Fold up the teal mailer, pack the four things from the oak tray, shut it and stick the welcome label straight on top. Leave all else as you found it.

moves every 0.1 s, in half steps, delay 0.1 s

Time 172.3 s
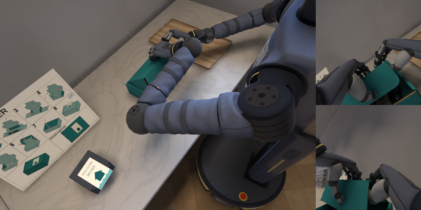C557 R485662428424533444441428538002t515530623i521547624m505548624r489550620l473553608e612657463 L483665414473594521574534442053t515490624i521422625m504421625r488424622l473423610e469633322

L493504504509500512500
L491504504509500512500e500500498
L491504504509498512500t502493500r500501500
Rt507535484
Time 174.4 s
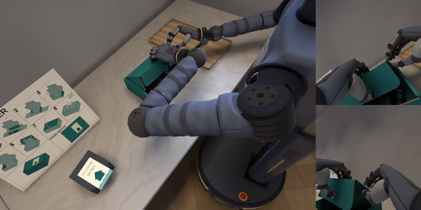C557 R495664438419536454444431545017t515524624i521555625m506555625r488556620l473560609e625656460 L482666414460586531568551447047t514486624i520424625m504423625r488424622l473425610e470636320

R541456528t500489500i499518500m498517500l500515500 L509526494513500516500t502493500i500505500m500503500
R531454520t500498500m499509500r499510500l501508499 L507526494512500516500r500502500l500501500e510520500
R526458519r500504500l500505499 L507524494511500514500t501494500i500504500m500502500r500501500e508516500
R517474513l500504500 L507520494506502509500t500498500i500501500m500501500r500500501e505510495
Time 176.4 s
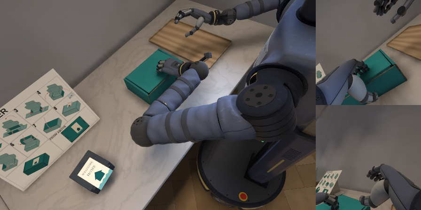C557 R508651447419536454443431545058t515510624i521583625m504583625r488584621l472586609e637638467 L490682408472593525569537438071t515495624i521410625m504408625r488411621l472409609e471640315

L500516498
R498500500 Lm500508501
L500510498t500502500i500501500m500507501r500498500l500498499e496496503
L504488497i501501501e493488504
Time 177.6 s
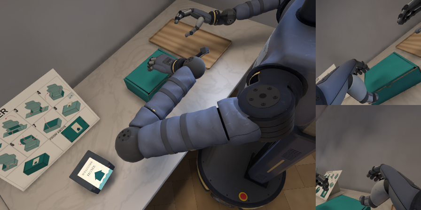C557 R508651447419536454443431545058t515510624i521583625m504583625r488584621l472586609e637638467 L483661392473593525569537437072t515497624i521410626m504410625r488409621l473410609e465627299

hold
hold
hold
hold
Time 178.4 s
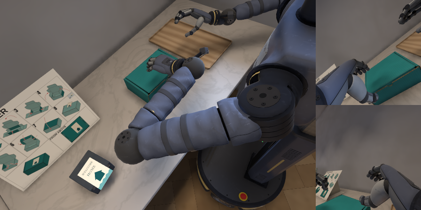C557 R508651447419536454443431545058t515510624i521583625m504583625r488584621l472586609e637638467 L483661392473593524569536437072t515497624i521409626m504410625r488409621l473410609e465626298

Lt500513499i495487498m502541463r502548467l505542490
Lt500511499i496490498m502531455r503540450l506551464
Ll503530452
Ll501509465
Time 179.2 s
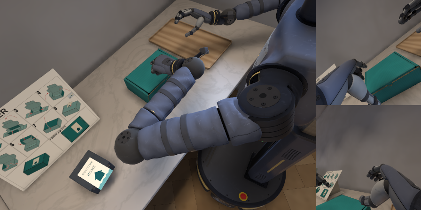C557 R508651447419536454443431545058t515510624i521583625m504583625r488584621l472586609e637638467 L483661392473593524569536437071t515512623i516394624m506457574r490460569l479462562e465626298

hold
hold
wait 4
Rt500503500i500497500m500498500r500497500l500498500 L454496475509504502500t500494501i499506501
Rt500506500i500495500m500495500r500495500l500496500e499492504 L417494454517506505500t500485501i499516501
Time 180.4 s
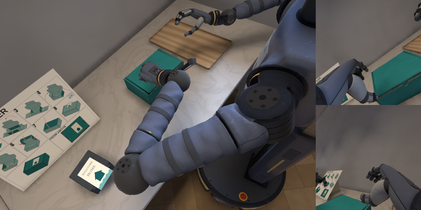C557 R508651446419536454443431545046t515516624i521577625m504578625r488577621l473581609e636634470 L471660385472590532566543439045t515495624i515413625m506456574r490460566l479461559e468623280

Rt500504500i500495500m500495500r500495500l500496500e486466521 Lt500487500i500513500
Rt500504500i500496500m500495500r500495500l500496500e487470517 Lt500490500i500511500
Rt500504500i500496500m500495500r500495500l500496500e487472515 Lt500491500i500504500
Rt500504500i500496500m500495500r500495500l500496500e486476513 Lt500497500i500504500
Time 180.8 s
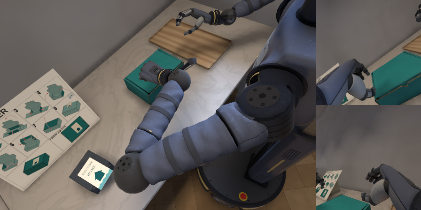C557 R508651447419536454444431545035t515521624i521571625m504571625r488571621l473575609e633627474 L471660385471590533566543439022t515480624i515429625m506456574r490460566l479461559e468623280

Rt500504500i500496500m500495500r500495500l500496500e488476513 Lt500497500
Rt500504500i500496500m500495500r500495500l500496500e488478511
Rt500504500i500496500m500495500r500495500l500495500e490478510 Lt501491498i501510498m500500498r500499498l500500499
Rt500504500i500496500m500495500r500495500l500495500e488482509 Lt500497499i500503499m499500500r499500500l501500500
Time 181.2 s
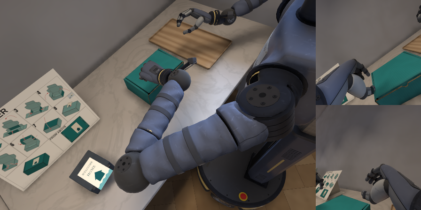C557 R508651447419536454443431545025t515525624i521566625m504565625r488565621l473570609e631622477 L471660386471590532566543439017t515476624i515431625m506456574r490460566l479461559e468623280

Rt500504500i500496500m500495500r500495500l500495500e489482508 Lt501490498i501509498m500500498r500500498l500500499
Rt500504500i500496500m500495500r500495500l500495500e489482508 Lt499503501i499495501m500500501r500500501l500500501
Rt500504500i500496500m500495500r500495500l500495500e491482508
Rt499505500i500495500m500495500r500495500l500494500e489480508
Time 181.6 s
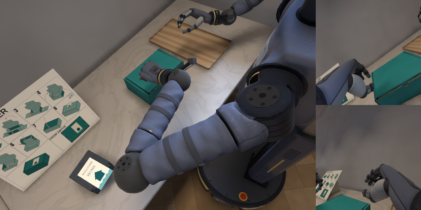C557 R508651447419536454443431545015t516530624i521561625m504559625r488559622l473564609e628618478 L471660386471590532566543439010t515471624i516435624m506457573r490460565l478461559e468623280

Rt499505500i500495500m500495500r500495500l500494500 Lm500500501
Rt500505500i500495500m500495500r500495500l500494500e489484506 Lt500501500
Rt500505500i500495500m500495500l500494500e485482507 L500500500
Rt500505500i500495500l500495500e483480508
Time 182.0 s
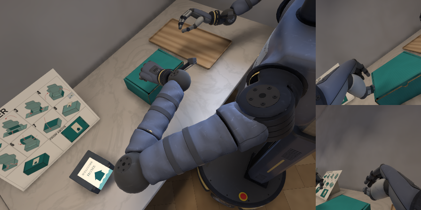C557 R508651447419536454443431545003t515536624i521555625m504553625r488552622l473557610e626615480 L471660386471590532566543439015t515474624i515432625m506457574r490460566l478461560e468623280

R500500500t500505500i500496500e489482506
Rt500505500i500497500e487480507 L500500498
R496500499511492485500t501507498i500495499m500498499 L479496468507502503500
R489502498528482468500t502520492i499488495m500495497 L450494425515504505500e546468378
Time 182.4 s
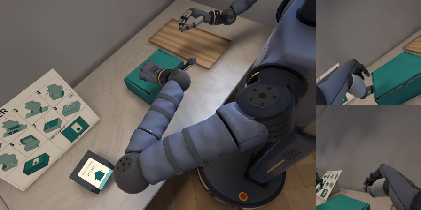C557 R508651447420538454442431544000t515540625i521552626m504550625r488551622l473553610e623611481 L471660385471590533566544439015t515475624i515432625m506457574r490460566l478461560e468623280

R487502495540478457500t502515494i499490496m500496498 L453494424515504503500
R484500493542478457500t501508497i499494498m500499499e496470503 L479496459
R487502499535480462500t501501499i500498499m500501500e483466506 Le504494491
R489506506526484470500m499500500e471458508 L499502506500500500500e498498502
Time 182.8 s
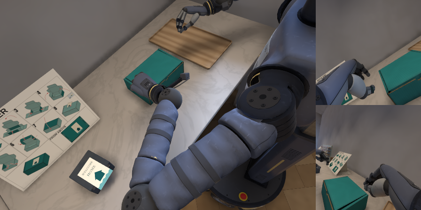C557 R506653446443570458419444515000t515543624i521552626m504550625r488551622l473553610e624605481 L463659373470586541564550441015t515475624i515432625m506457574r490460566l478461560e476618261

R490506502524488477500m500499500e458440507 Le500504500
R489500496522488479500t501504499e444414504
R492498500521492481500
R493500506516496487500e475466497
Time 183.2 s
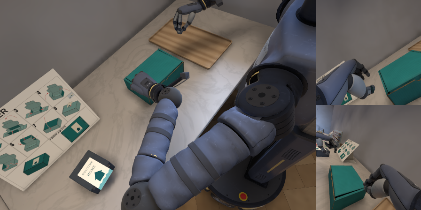C557 R504654447460586467409458499000t514540624i521549625m504549625r488551622l473553610e615592483 L463659374470586541564550441015t515475624i515432625m506457574r490460566l478461560e476618261

R498502500510494488500i500501500e488494500 Le498502500
R499500496508492490500t501504499
R497500496509492492500
R495500497511494492500t500504498
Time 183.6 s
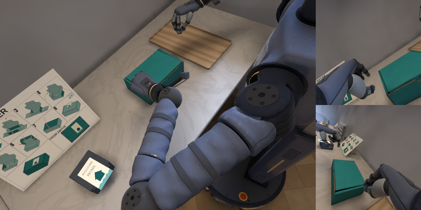C557 R504655447469591472406466492000t514540624i521549625m504549625r488551622l473553610e611588483 L463659374470586541564550441015t515475624i515432625m506457574r490460566l478461560e476618261

R495502497510494490500
R496500499510496490500e484492499
R496502499510496490500i501501500
R493504497519490482500e469492500
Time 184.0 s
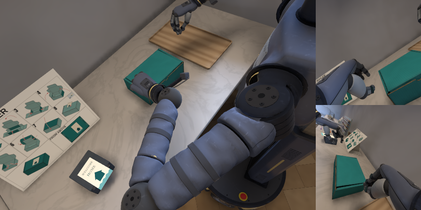C557 R503655447477595478405473486000t514540624i521549625m504549625r488551622l473553610e608585482 L463659374470586541564550441015t515475624i515432625m506457574r490460566l478461560e476618261

R489506494531482471500e445494499
R487506495531482471500e442492498
R489504496522488479500e454496497
R495502497514494487500e473504499
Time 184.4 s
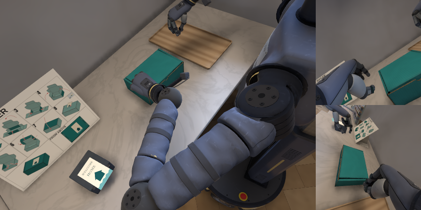C557 R502657446496600495404495472000t514540624i522548625m504549625r488551622l473553610e598584482 L463659374470586541564550441015t515475624i515432625m506457574r490460566l478461560e476618261

R500500498507498494500
Re498510502
hold
hold
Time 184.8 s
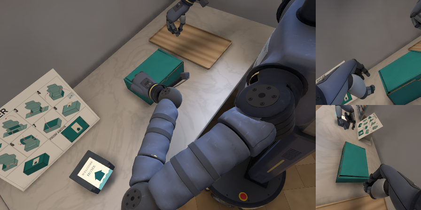C557 R502657446500600500404500470000t514540624i522548625m504549625r488551622l473553610e595585482 L463659374470586541564550441015t515475624i515432625m506457574r490460566l478461560e476618261

hold
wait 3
Le507520496
Le515538493
L500500500e517542494
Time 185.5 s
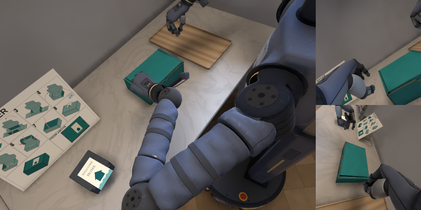C557 R502657446500600500404500471000t514540624i522548625m504549625r488551622l473553610e595585482 L463659374470586541564550441015t515475624i515432625m506457574r490460566l478461560e476619261

Le519542494
Le520544496
Ri500502500 Le522544496
Le522544497
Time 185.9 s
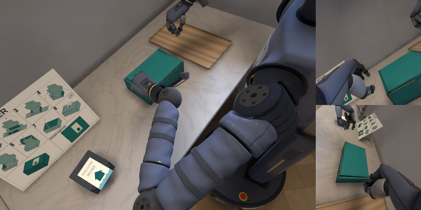C557 R502657446500600500404500471000t514540624i522548625m504549625r488551622l473553610e595585482 L463659374470586541564550441015t515475624i515432625m506457574r490460566l478461560e480629260

Le524546499
Le527550501
Le529552504
Le532552506
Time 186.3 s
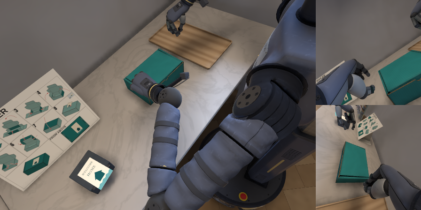C557 R502657446500600500404500471000t514540624i522549625m504549625r488551622l473553610e595585482 L463659374470586541564550441015t515475624i515432625m506457574r490460566l478461560e485638259

Le535554509
Le535554513
Rt500503499
hold
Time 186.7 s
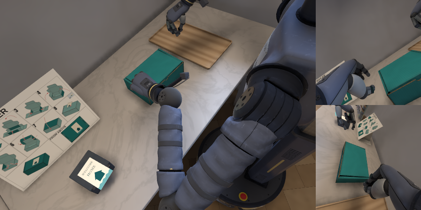C557 R502657446500600500404500471000t514540624i522549625m504549625r488551622l473553610e595585482 L463659374470586541564550441015t515475624i515432625m506457574r490460566l478461560e492650261

hold
L496500493502500502500
L476498452511502502500
L457494411517504505500
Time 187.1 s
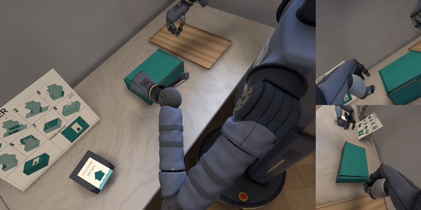C557 R502657446500600500404500471000t514539624i521549625m504549625r488551622l473553610e595585482 L463659374470586541563550441015t515475624i515432625m506457574r490460566l478461560e494650261

R502498498 L459492400519504504500
L468492415517504503500
L476496435513504503500
L481498447509504502500e539454461
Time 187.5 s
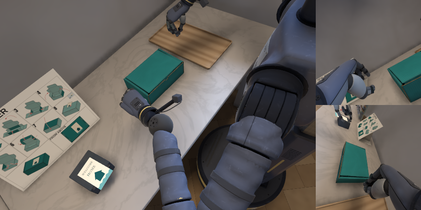C557 R502657446500600500404500470000t514539624i521549625m504549625r488551622l473553610e595585482 L454657355469579552561559447015t515475624i515432625m506457574r490460566l478461560e503630239

L481498447509504502500e544474468
L478496433513504501500e563496470
Rt501504499 L473496418515504503500
L467496401517504503500
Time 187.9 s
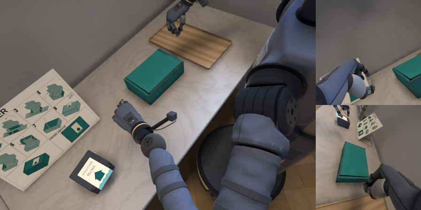C557 R502657446500600500404500471000t514539624i522549625m504549625r488551622l473553610e595585482 L450656344470574560558564449015t515475624i515432625m506457574r490460566l478461560e513624231

L464494385521504504500
L462492375523506503500
L461492371525508503500e549528500
L462492375525508501500
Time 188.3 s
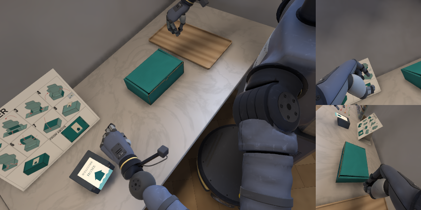C557 R502657446500600500404500471000t514540624i522549625m504549625r488551622l473553610e595585483 L443655320470564571555572457015t515475624i515432625m506457574r490460566l478461560e530628228

L464494379523506501500
L466492387520506500500
L468494394520506500500
L477494427515504501500
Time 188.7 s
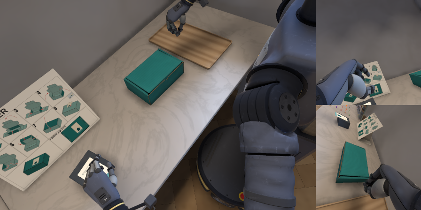C557 R502657446500600500404500471000t514540624i522549625m504549625r488551622l473553610e595585483 L435653294474551582552579468015t515475624i515432625m506457574r490460566l478461560e533632229

L489498468506502501500
L496498493502502500500
L500498498
L500500498
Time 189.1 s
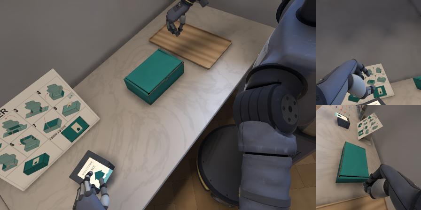C557 R502657446500600500404500471000t514540624i522549625m504549625r488551622l473553610e595585482 L432652284475545586551581472015t515475624i515432625m506457574r490460566l478461560e529632229

hold
hold
hold
L502540500
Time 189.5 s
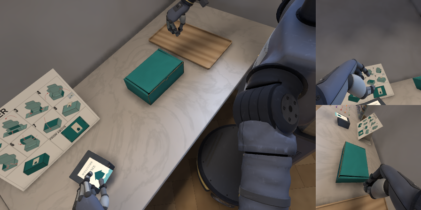C557 R502657446500600500404500471000t514540624i522549625m504549625r488551622l473553610e595585482 L432652284475545586551581472015t515475624i515432625m506457574r490460566l478461560e529632229

L505582497
L505602497
Rt500503499 L504600497
L495590507500500500500
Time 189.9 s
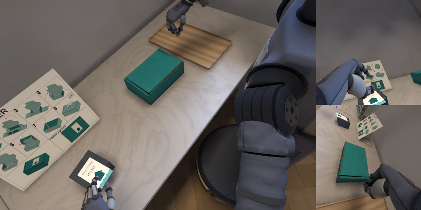C557 R502657446500600500404500471000t514540624i522549625m504549625r488551622l473553610e595585482 L433666283475545586551581472015t515475624i515432625m506457574r490460566l478461560e527638233

L488576519
L475552528
L469530529
L474512522
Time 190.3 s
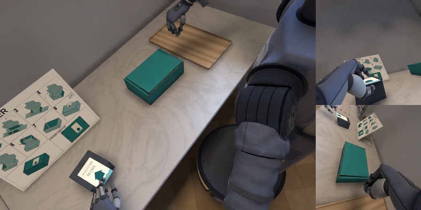C557 R502657446500600500404500471000t514539624i522549625m504549625r488551622l473553610e595585482 L430682286476544586551581473016t515475624i515432625m506457574r490460566l478461560e521648240

L484504512
L493500504
hold
hold
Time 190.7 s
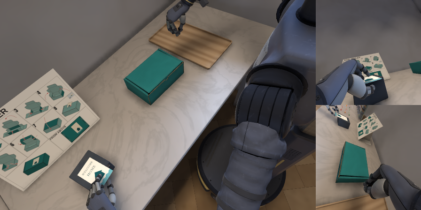C557 R502657446500600500404500471000t514539624i522549625m504549625r488551622l473553610e595585482 L426684290476545586551581472016t515475624i515432625m506457574r490460566l478461560e517650243

Lt500496500i500503500
Lt500495500i500504500
hold
Lt500496500i500504500
Lt500496500i500504500
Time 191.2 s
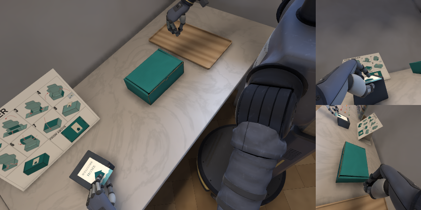C557 R502657446500600500404500471000t514539624i522549625m504549625r488551622l473553610e595585482 L426684290475545586551581472009t515470624i515435625m506457574r490460566l478461560e517649243

Li500504500
Lt500496500i500504500
Lt500496500i500504500
Lt500496500i501504500
